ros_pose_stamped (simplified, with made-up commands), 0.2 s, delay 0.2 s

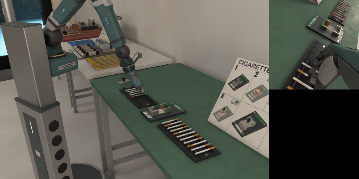R 285 -402 44, 45 26 -86, -38 -81 -44, 4, tips 18 33 106, 18 61 108, 7 43 74. Base. Camera -685 -1253 590, 68 62 -38, 66 -75 -6
pose: {position: {x: 0.2851, y: -0.4024, z: 0.0439}, orientation: {x: -0.932, y: 0.243, z: -0.192, w: 0.189}}
gripper: {position: 0.0038}
thumb: {thumb_x: 0.0178, thumb_y: 0.0334, thumb_z: 0.1060}
index: {index_x: 0.0179, index_y: 0.0609, index_z: 0.1080}
middle: {middle_x: 0.0066, middle_y: 0.0434, middle_z: 0.0739}
base: {forward: 0.0000, left: 0.0000, turn_left: 0.000}

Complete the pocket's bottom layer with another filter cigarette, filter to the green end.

pose: {position: {x: 0.2867, y: -0.4011, z: 0.0375}, orientation: {x: -0.932, y: 0.244, z: -0.191, w: 0.189}}
gripper: {position: 0.0041}
thumb: {thumb_x: 0.0178, thumb_y: 0.0335, thumb_z: 0.1060}
index: {index_x: 0.0179, index_y: 0.0614, index_z: 0.1081}
middle: {middle_x: 0.0065, middle_y: 0.0436, middle_z: 0.0737}
base: {forward: 0.0001, left: 0.0000, turn_left: 0.000}
